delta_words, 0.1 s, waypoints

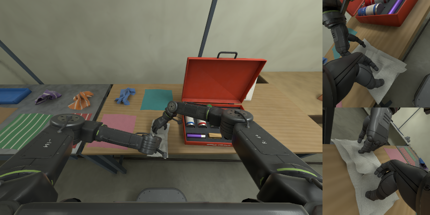R -5 630 348, -1 100 0, -90 -1 -43, 50, tips 14 7 104, 18 70 105, 3 70 105, -11 71 102, -23 73 92. L -24 626 229, -7 98 -19, -33 -20 -92, 15, tips 13 -20 105, 13 -59 105, 5 -37 62, -8 -34 56, -18 -33 50. Base. Head 0 49. Camera 643, 0 75 66, 100 0 0

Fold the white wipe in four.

R right 1 down 3 near 1 tipaway 0 close 2t502503500i500500500m500501500r500500500l500500500 L right 2 down 1 near 2 cw 1 close 1t500500500i500499500m500499500r500500501l500500499 B500500500 E501500
